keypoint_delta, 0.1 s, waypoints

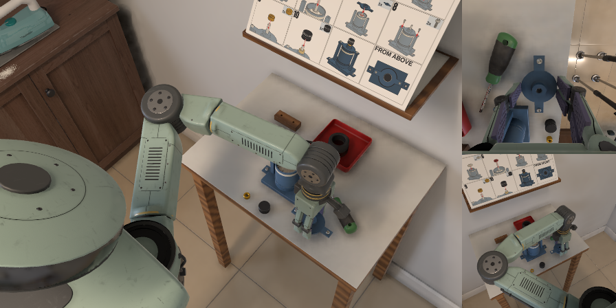R 102 1015 518, 0 100 1, -67 0 -75, 64. Base. Camera 1064, -8 81 58, 100 10 0

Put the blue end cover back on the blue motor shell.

R482420548495500492507500506 B500500500
